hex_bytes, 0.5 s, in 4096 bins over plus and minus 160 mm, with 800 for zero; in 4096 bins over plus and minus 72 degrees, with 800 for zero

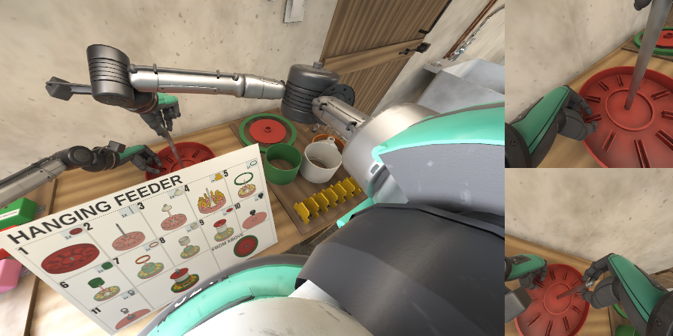R -232 317 365, -1 100 3, -10 -3 99, 11, tips 15 33 124, 24 60 125, 6 59 125, -10 42 56, -22 42 51. L -323 490 365, 42 91 0, 4 -1 -100, 5, tips 15 -32 124, 15 -61 125, 7 -43 74, -10 -40 66, -22 -39 60. Base. Head -31 50. Camera 518, 2 80 60, 100 -3 0

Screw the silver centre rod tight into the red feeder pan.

7E5808804809823277C728007E780080081B8008008227FF8047DB86D8057E4863800800800800800800F1C8008008008008008007F37FF801800800800800800800800800800800800
